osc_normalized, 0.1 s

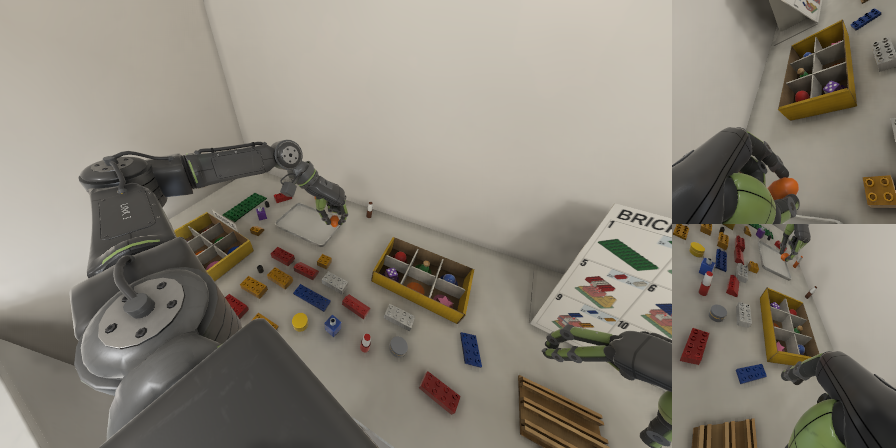R 383 -164 150, 0 1 -100, 35 94 1, 96, tips 15 -12 123, 23 101 126, 6 106 125, -10 41 66, -21 39 60. L 423 388 98, 0 0 -100, -67 74 0, 5, tips 15 -39 124, 16 -72 125, 7 -44 63, -10 -42 57, -22 -42 51. Base. Head 43 43. Camera 82 57 534, 54 49 -69, 68 -74 0

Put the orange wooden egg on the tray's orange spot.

[0.000, 0.000, 0.000, 0.000, 0.000, 0.000, -1.00, 0.000, 0.000, 0.000, 0.000, 0.000, 0.000, 0.000, 0.000, 0.000, 0.000, 0.000, 0.000, 0.000, 0.000, 0.000, 0.012, -0.141, 0.008, 0.001, 0.000, 0.024, 1.00, 0.000, 0.000, 0.000, -0.004, 0.007, 0.000, 0.000, 0.000, 0.000, 0.000, 0.000, 0.000, 0.000, 0.000, 0.000, 0.000, 0.000, 0.000, 0.000, 0.000]
